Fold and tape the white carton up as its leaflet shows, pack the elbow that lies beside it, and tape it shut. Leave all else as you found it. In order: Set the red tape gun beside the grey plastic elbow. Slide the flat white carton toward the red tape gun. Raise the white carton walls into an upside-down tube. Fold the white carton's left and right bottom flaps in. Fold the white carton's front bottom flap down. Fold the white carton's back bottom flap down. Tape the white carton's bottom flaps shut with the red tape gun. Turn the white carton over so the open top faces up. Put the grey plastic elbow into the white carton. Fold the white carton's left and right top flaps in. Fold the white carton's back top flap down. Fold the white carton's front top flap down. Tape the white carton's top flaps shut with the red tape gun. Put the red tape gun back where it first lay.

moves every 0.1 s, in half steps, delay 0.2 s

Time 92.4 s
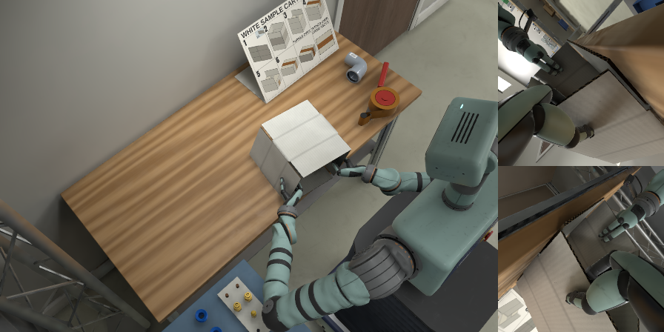C560 R566835451456501590410500456000t514532604i518543605m504539604e679826419 L521835429456500590410500456000t512467604i518459605m505453605e512805313

hold
L502496500
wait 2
R505496491505492495500 L505496493503492494500
R510494485508484487500t501531483m501493496 L508494485508484487500
R511494483511482483500 L509492481510480485500
R509494483511484483500t500528485i498480489m501494496 L507492481511482483500
R502494486511490481500t499522490i498484492m502497498 L500494484513488480500
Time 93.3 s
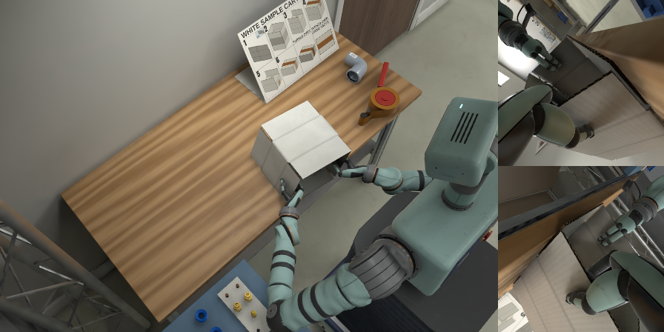C560 R567835450451500587413505451000t514532604i518543605m503539604e681824423 L521835428451500587413506451000t512467604i518459605m505453605e517809310

R493496491516496478500t500525488i498482491m502495497 L492496487516496478500t508469482
R489498490516498474500t500523489i498483491 L489498490518500476500
R489498490516500472500t500526487i497481490m501493496 L487498490518500474500
R489498490516500474500t501529484i497478488m500492495 L490498488516500474500
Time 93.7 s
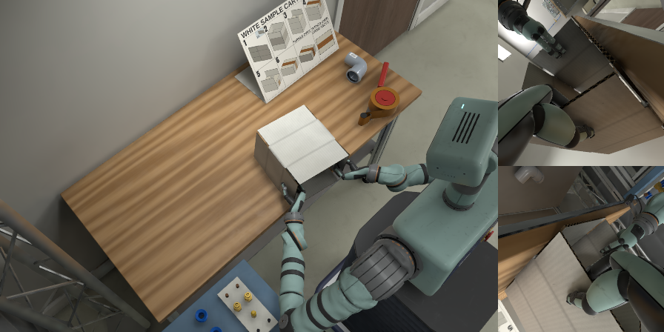C560 R567834447444500583419523445000t513532604i519544606m503540604e681821433 L521834424444500583420523445000t513467604i518459605m505454604e523813306

R492498489516500474500t501530483i497477487 L491498491516498476500
R491498491518500474500 L489498490518498476500
R491498491518500474500 L489496490518500474500
R491498491516500474500 L489496490516500474500
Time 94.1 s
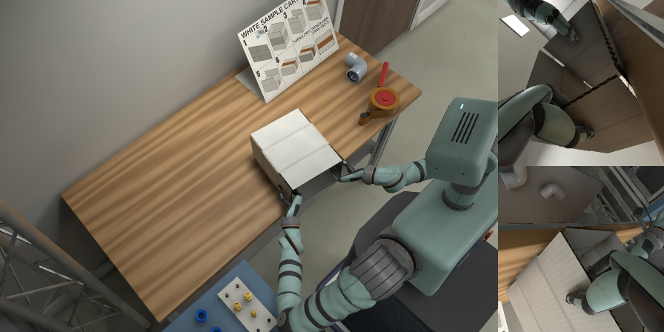C560 R564834444444501583426545450000t514532604i518543605m507540604e675820440 L519834422443500582426545449000t512467604i518459605m505453604e522813307

R489496490516500476500 L490496488516500476500
R489496490518500476500i497478488m498490494 L490496488518500476500
R492496489516500476500 L491496491518498476500t509469482i497523486
R497496493508500485500 L495498493510498485500
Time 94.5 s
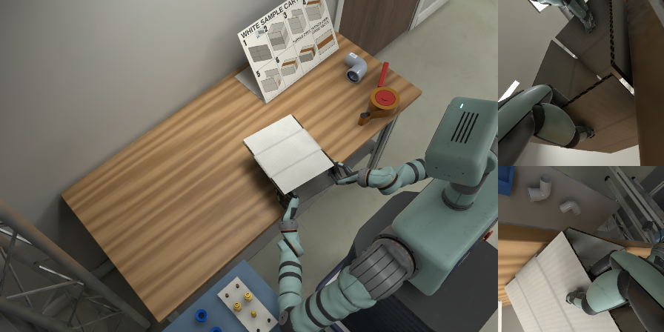C560 R561835442443500582437564457000t514532604i518543605m507541604e667821441 L516834420444501583437564457000t513467604i518459605m505453604e524814308

L500496498502500498500
R506498503492502513500t501529484i497477487m502492495 L504496503492500513500
R508498503484502526500 L508496503484500526500e491490491
R510496504481500529500 L510496504479500529500
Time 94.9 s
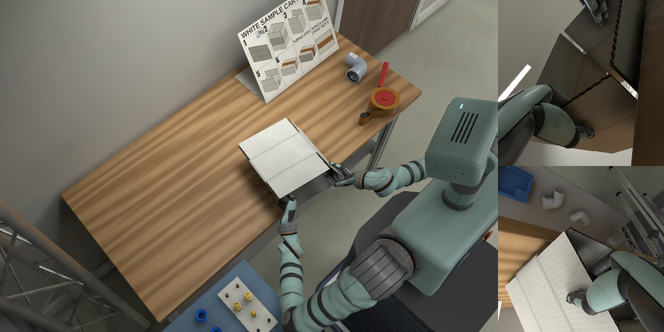C560 R560834441443501582445574461000t514532604i518544606m503539604e663822440 L515834419444500583444574462000t512467604i518459605m505453604e525815309

R512496504479500531500 L510496504479500531500
R511496506479500531500 L510496504479500531500
R509496505481500531500e532496491 L508496503479500531500
R509498505481500531500e531500485 L507496505479500531500
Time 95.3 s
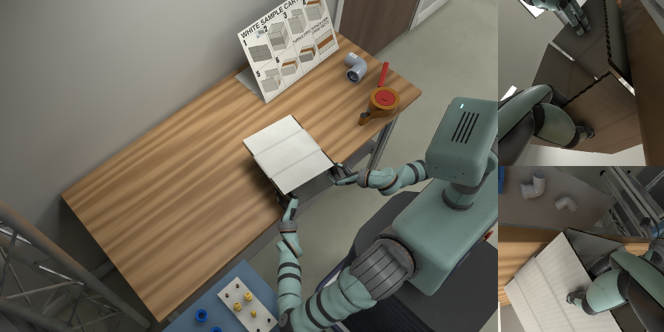C560 R561834442444501583431555453000t514532604i518544605m502540604e669821439 L516834420444500583431555453000t513467604i518459605m505454604e523813306

R510498504479500531500e530504474 L510496504479500531500
R510496504479500531500e530508464 L510496504479500531500
R510496504481500533500e527510454 L510496504479500531500
R512496504481500531500e523512443 L510496504479500531500t509469482i497524486m499509496
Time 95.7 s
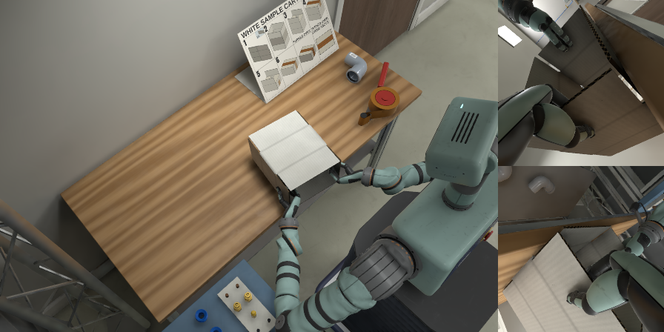C560 R563834443444501583421530446000t513532604i518543605m502540604e676821436 L518834421443500582421530446000t513467604i518459605m505455604e521810304

R510498504482500527500e518512438 L508496503482500527500
R506498501489500519500t501529484m503490493 L504496501487500516500
R504498499 Lm501507497
L500498500500500502500
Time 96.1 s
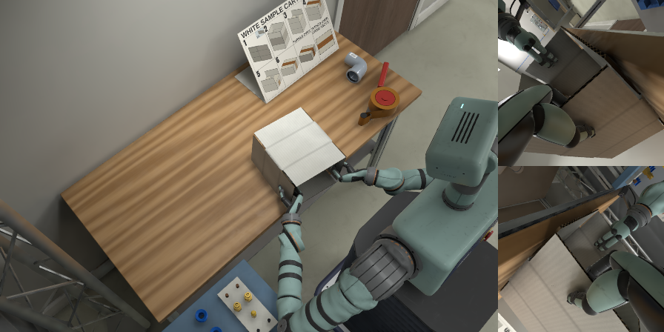C560 R565834444444501583417503444000t513532604i518543605m502541604e681824425 L519834422443500582418503443000t514467604i518458605m503455604e522811303

hold
hold
R501478506494502497500 L501478504495500495500
R502458514487504492500 L502462510489502492500
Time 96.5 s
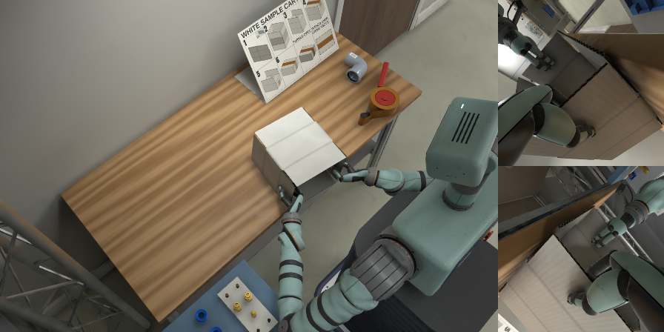C560 R565834444444500583417500444000t512533604i518543605m502542604e681824422 L519834422443500583417500443000t514467604i518458605m504455604e523811303

R501454516485504490500t501526487i498481489m502489494 L504456513485504490500
R500454516485502490500t499521490i498484491m502491495 L504454515485504490500
R501446522480500487500t499520491i498485492 L503450521480500487500e527528524
R499440530474498484500 L504444525474496484500e525532544
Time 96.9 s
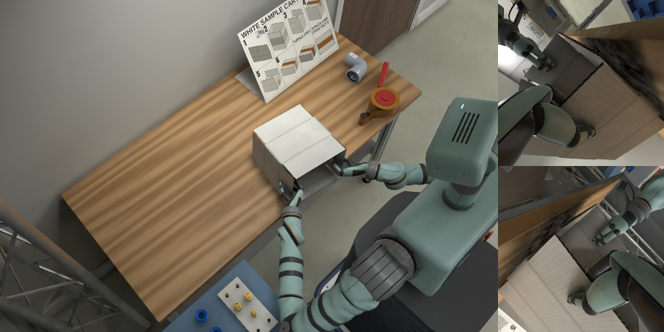C560 R565828447446509583416500445000t512532604i518543605m503542604e680822431 L519828424445509583417500445000t515467604i518458606m504455605e524812303

R499440534471496481500t501524489i498483492m503490495 L504444525473496482500e508520556
R499442534471496481500t501527486i497482490m503489493 L502446527473496480500e484504564
R499446532471496481500t502530484i497480489m503488493 L502450527473496480500
R499448532471494479500 L502452525473496482500
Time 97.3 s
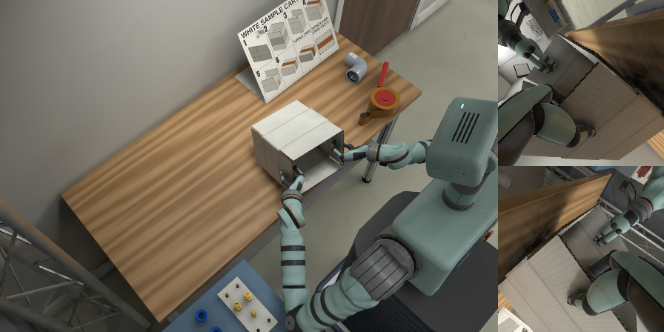C560 R564816453447530579417500444000t512532604i518543605m502541604e676813449 L520818429447530579417500444000t515467604i518458606m504455605e527817311

R497450534473494480500 L502456525471496481500
R496454536473496480500 L504460525471496479500
R498458536471496479500 L504462525473496480500t506470482i497525485m500507496
R499462534471496479500 L502464525473496480500
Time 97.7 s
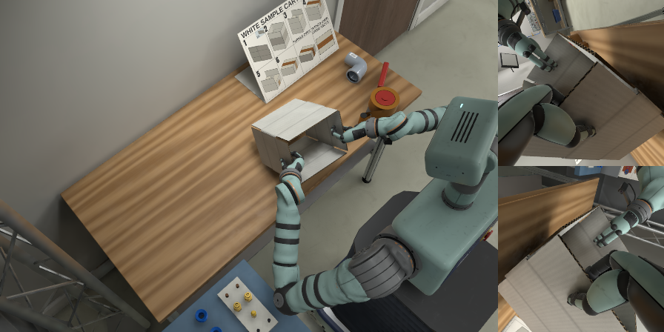C560 R564806461450553568419500441000t512532604i518542605m503541604e671798467 L520809435451554568419500442000t515467604i518458606m504455605e519813327

R496466536471496479500 L502470525473496480500
R496470536471498479500 L502474527473496480500
R496474538471498479500 L502476527473496480500
R494478538473496480500 L502480525475494480500
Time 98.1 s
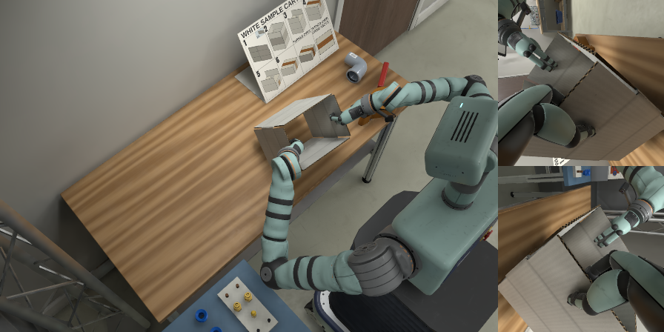C560 R563799468459574554421500439000t512532604i518542605m503541604e667780477 L521803440459574553421500439000t515467604i518458605m503455604e511803342

R494482538473496480500 L502486525475494480500
R494486538473496478500 L502490525475496480500
R494492536473496478500 L502494525475496478500t505470483i497526485
R494496536475496478500 L500498524475496478500
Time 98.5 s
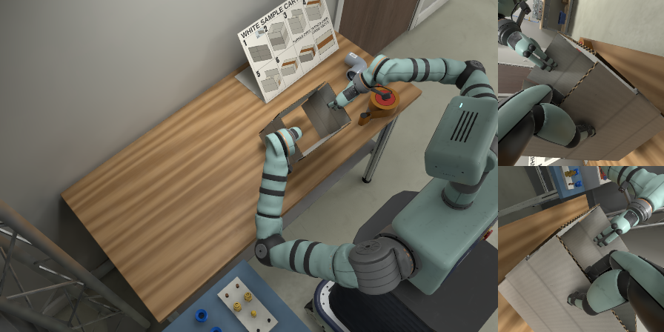C560 R562795477471589535423500437000t512532604i518542605m503541605e662769481 L522800446471589535423500436000t515467604i518458606m503455604e508794355

R494500536475496478500 L500502526475496478500
R494506536475498478500 L502506527475496478500
R494510536475498478500 L502512525475496480500
R493512533477496480500t503530484m501488492 L503514523477496480500
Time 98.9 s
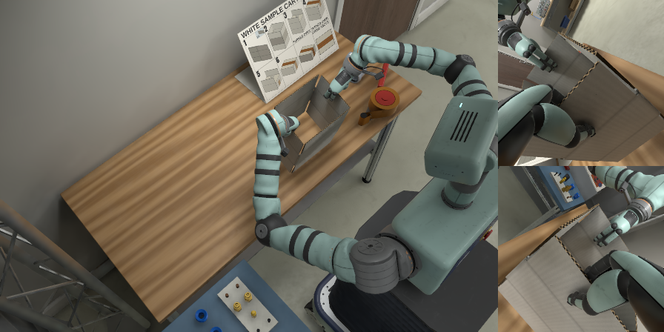C560 R561795485486598516425500434000t512532604i518542605m503541605e653765483 L522800452486598516425500434000t514467604i518458606m503455604e509786365

R495506517488498488500 L500506512488498488500
R500500502 L500500502
Rt503527486i498482490m501489493
Rt501521490i498487493m500491494
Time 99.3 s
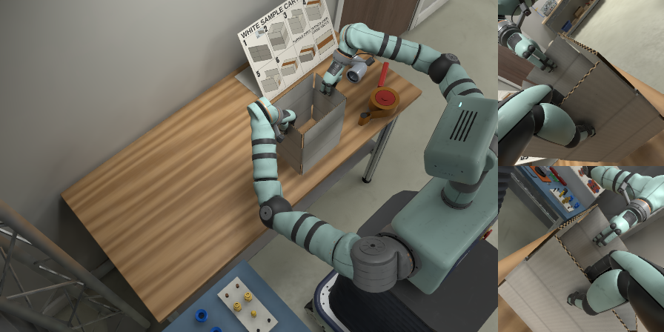C560 R560798491499600499426499432000t512532604i518542605m504541604e642763482 L523803457500600500426500432000t514467604i518458606m503455604e512780374

hold
hold
Rt501523490i496486493 Lt504470483i497526484 B501497505
Rt502526487i496484492m499490494 B503489518
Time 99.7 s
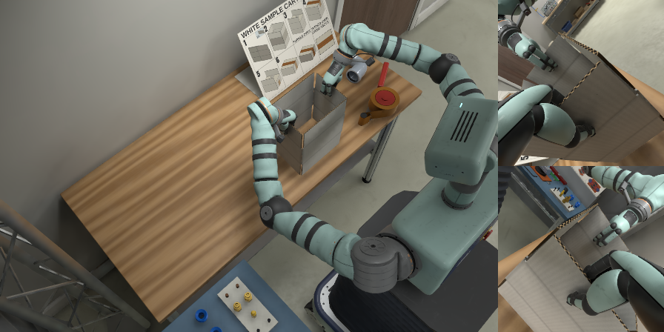C560 R560798491500600500426500433000t513531604i520542605m505541604e643763482 L523803457500600500426500432000t514467604i518458606m503455604e512780374

Rt502529484i496482490m499489493 B507479536
Rt501523490i498486493m499491495 B510472550
R505500507498500500500t502521491 B512467557
B512467557
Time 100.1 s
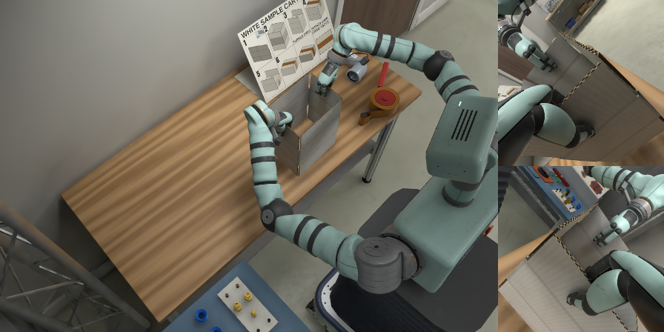C560 R554798490500600500430500428000t512532604i517542605m503541604e638763488 L519803454500600501430501428000t514467604i518458605m503455604e514780372

B510471550
R501494494 B507479536
L500494488500498500500 B504490517
Rt502522490i500487494
